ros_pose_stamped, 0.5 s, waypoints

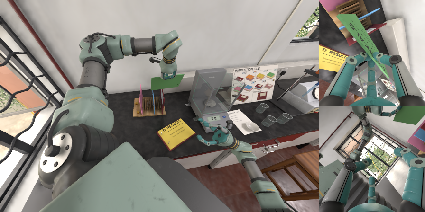R 448 95 1098, -37 80 47, -19 42 -88, 72, tips 0 -8 147, 55 33 145, -51 30 147. L 545 420 1192, 35 30 -89, 50 74 45, 0, tips 0 10 146, 5 -5 145, -6 -5 145. Base. Head 43 45. Camera 87 58 1529, 51 48 -71, 68 -73 0
right_pose: {position: {x: 0.4481, y: 0.0955, z: 1.0978}, orientation: {x: -0.505, y: -0.110, z: 0.183, w: 0.837}}
right_gripper: {position: 0.0717}
right_thumb: {thumb_x: 0.0000, thumb_y: -0.0082, thumb_z: 0.1468}
right_index: {index_x: 0.0550, index_y: 0.0326, index_z: 0.1455}
right_middle: {middle_x: -0.0514, middle_y: 0.0296, middle_z: 0.1472}
left_pose: {position: {x: 0.5451, y: 0.4203, z: 1.1921}, orientation: {x: 0.294, y: 0.926, z: 0.203, w: 0.122}}
left_gripper: {position: 0.0002}
left_thumb: {thumb_x: 0.0000, thumb_y: 0.0103, thumb_z: 0.1458}
left_index: {index_x: 0.0046, index_y: -0.0047, index_z: 0.1453}
left_middle: {middle_x: -0.0056, middle_y: -0.0047, middle_z: 0.1447}
base: {forward: 0.0000, left: 0.0000, turn_left: 0.000}
head: {pan: 0.750, tilt: 0.787}

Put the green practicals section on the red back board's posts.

right_pose: {position: {x: 0.4480, y: 0.0955, z: 1.0980}, orientation: {x: -0.505, y: -0.110, z: 0.183, w: 0.837}}
right_gripper: {position: 0.0721}
right_thumb: {thumb_x: 0.0000, thumb_y: -0.0083, thumb_z: 0.1468}
right_index: {index_x: 0.0550, index_y: 0.0327, index_z: 0.1458}
right_middle: {middle_x: -0.0510, middle_y: 0.0306, middle_z: 0.1471}
left_pose: {position: {x: 0.5108, y: 0.3724, z: 1.1876}, orientation: {x: 0.567, y: 0.763, z: 0.214, w: 0.223}}
left_gripper: {position: 0.0234}
left_thumb: {thumb_x: 0.0000, thumb_y: -0.0126, thumb_z: 0.1317}
left_index: {index_x: -0.0206, index_y: 0.0126, index_z: 0.1228}
left_middle: {middle_x: 0.0191, middle_y: 0.0109, middle_z: 0.1230}
base: {forward: 0.0000, left: 0.0001, turn_left: 0.000}
